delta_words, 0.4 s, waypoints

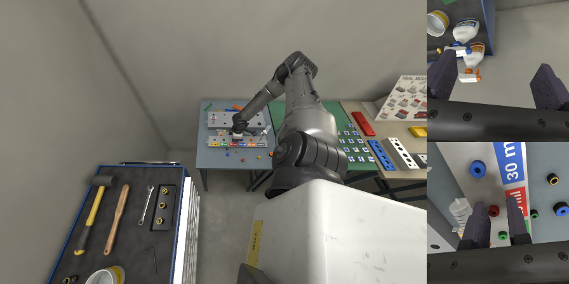R 141 773 479, 0 100 0, -7 0 -100, 24. L -326 247 -470, 0 100 0, -32 0 -95, 94. Base. Head -71 60. Camera 825, 0 86 51, 100 0 0

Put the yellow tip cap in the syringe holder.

R right 84 up 3 near 68 cw 27 L right 0 E501500
